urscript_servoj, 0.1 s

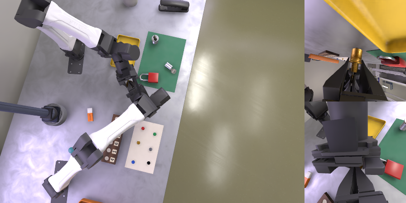R joints 43 57 49 70 46 100, 332 160 78, -43 54 -72, 81 59 -4, 1. L joints 12 -10 143 12 53 -39, 332 160 37, 32 -68 -66, 89 45 -3, 33. Camera 454 -62 1019, -2 15 -99, 100 7 -1
servoj([0.7533, 0.9900, 0.8468, 1.2264, 0.8053, 1.7407]) # right
rq_move(250) # right
servoj([0.2075, -0.1788, 2.4961, 0.2171, 0.9239, -0.6784]) # left
rq_move(142) # left

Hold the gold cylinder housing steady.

servoj([0.7495, 0.9900, 0.8678, 1.2069, 0.7911, 1.7382]) # right
rq_move(255) # right
rq_move(157) # left
